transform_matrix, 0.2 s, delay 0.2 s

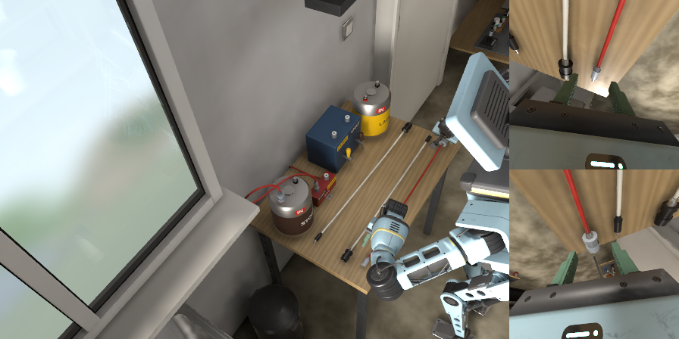R 380 -352 853, 17 -46 -87, 98 0 19, 61. L 386 302 851, 18 42 -89, -98 -1 -20, 56. Base. Camera 13 1133 2525, 47 -42 -78, -79 -59 -16
right matrix: 0.088 0.982 0.168 0.380 0.890 -0.002 -0.455 -0.352 -0.447 0.189 -0.874 0.853; gripper: 0.061
left matrix: 0.089 -0.980 0.180 0.386 -0.908 -0.006 0.419 0.302 -0.410 -0.201 -0.890 0.851; gripper: 0.056
base: 0.000 0.000 0.000

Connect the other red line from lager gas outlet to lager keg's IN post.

right matrix: 0.076 0.986 0.145 0.380 0.890 -0.001 -0.457 -0.358 -0.450 0.164 -0.878 0.846; gripper: 0.050
left matrix: 0.062 -0.989 0.131 0.388 -0.908 -0.001 0.420 0.309 -0.415 -0.145 -0.898 0.843; gripper: 0.038
